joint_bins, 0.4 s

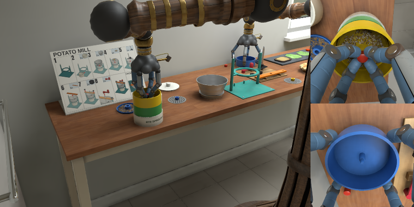R joints 73 75 -97 70 78 -78 -116, 654 -684 39, 0 1 -100, -42 91 1, 121, tips 0 -71 178, 71 0 179, 0 70 179, -70 -1 178. L joints 63 88 -106 121 80 -78 82, 564 300 135, 0 0 -100, -92 -39 0, 16, tips 0 18 179, 17 0 179, -1 -18 179, -19 0 179. Torso joints 441. Base. Camera -348 1081 642, 67 -61 -42, -69 -73 -4

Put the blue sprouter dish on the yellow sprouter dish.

128 128 128 128 128 128 128 139 128 128 128 128 128 128 128 128 128 129 129 129 128 129 130 129 130 127 128 25 128 130 128 130 128 128 128 127 128 127 128 128 128 128 128 128
